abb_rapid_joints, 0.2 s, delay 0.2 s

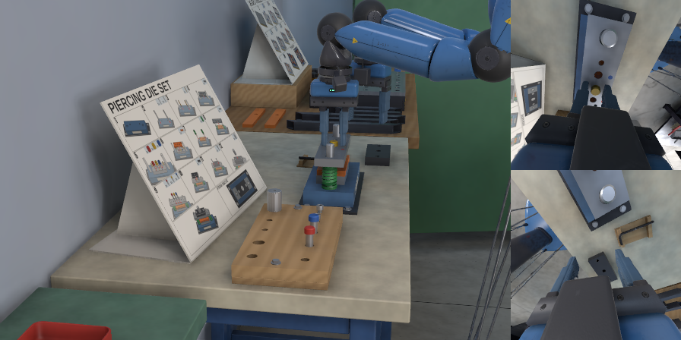R joints -10 -4 113 0 -109 -55, 400 -160 132, 0 0 -100, 90 -43 0, 70. L joints -29 17 84 0 -102 -69, 482 -5 116, 0 1 -100, -99 14 1, 28. Torso joints 835. Base. Camera 579 1573 513, 4 -96 -28, -100 -4 -1
T_ROB_R: MoveAbsJ [-9.8,-3.9,113.2,0.1,-109.2,-54.7], vmax, fine, tool0;
T_ROB_R: g_MoveTo 70.0;
T_ROB_L: MoveAbsJ [-29.0,17.0,84.4,-0.3,-101.8,-69.0], vmax, fine, tool0;
T_ROB_L: g_MoveTo 27.5;
Set_torso [835.2];
Set_base [0.0,0.0,0.0];

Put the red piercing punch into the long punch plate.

T_ROB_L: MoveAbsJ [-27.4,16.8,89.4,-0.3,-106.7,-69.1], vmax, fine, tool0;
Set_base [-0.1,0.0,0.0];
